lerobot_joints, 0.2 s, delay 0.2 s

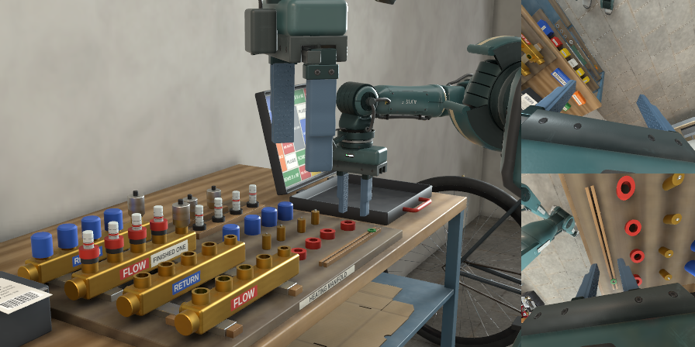R joints 112 118 -113 137 -99 95 -25, 221 -425 96, 0 0 -100, 71 -70 0, 34. L joints 134 33 -119 74 -55 98 -146, 504 230 362, 0 0 -100, 0 100 0, 110. Torso joints 421. Base. Camera 660 817 480, -20 -95 -24, -98 20 0
{"right_j1.pos": 112.0, "right_j2.pos": 118.0, "right_j3.pos": -112.9, "right_j4.pos": 136.7, "right_j5.pos": -99.1, "right_j6.pos": 95.0, "right_j7.pos": -25.0, "right_grip.pos": 31, "left_j1.pos": 133.9, "left_j2.pos": 33.0, "left_j3.pos": -118.9, "left_j4.pos": 74.1, "left_j5.pos": -55.2, "left_j6.pos": 98.1, "left_j7.pos": -145.6, "left_grip.pos": 100, "t1.pos": 421.0, "forward.pos": 0.0, "left.pos": 0.0, "turn_left.pos": 0.0}

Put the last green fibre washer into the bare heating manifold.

{"right_j1.pos": 107.8, "right_j2.pos": 132.4, "right_j3.pos": -108.7, "right_j4.pos": 133.6, "right_j5.pos": -102.3, "right_j6.pos": 94.7, "right_j7.pos": -42.6, "right_grip.pos": 31, "left_j1.pos": 133.8, "left_j2.pos": 32.9, "left_j3.pos": -118.9, "left_j4.pos": 74.1, "left_j5.pos": -55.3, "left_j6.pos": 98.1, "left_j7.pos": -145.7, "left_grip.pos": 100, "t1.pos": 421.7, "forward.pos": 0.0, "left.pos": 0.0, "turn_left.pos": 0.0}
